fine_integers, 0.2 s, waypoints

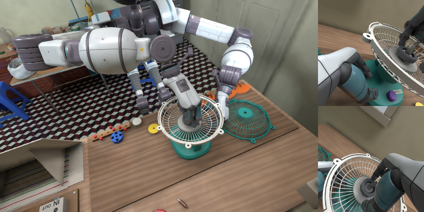R 809 -6 981, -1 0 -100, 100 8 -1, 41, tips 21 16 153, 21 100 154, 8 54 93. L 790 66 859, -10 -80 -60, -99 1 15, 18, tips 21 -31 153, 23 -85 154, 9 -54 93. Base. Camera 1143 -180 1454, -67 14 -73, 35 93 -13
80890,-582,98088,-21328,-23028,113,4060,2138,1598,15341,2110,10001,15443,841,5395,9274,79038,6551,85871,16766,-15754,6789,1849,2112,-3094,15337,2250,-8544,15427,878,-5423,9325,0,0,0

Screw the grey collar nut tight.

81282,-682,97988,-16433,-26759,119,4023,2169,1529,15340,2132,9866,15442,842,5397,9288,79223,6779,84660,16989,-15760,6378,2699,2123,-3080,15340,1557,-10248,15462,874,-5420,9332,12,-4,-1
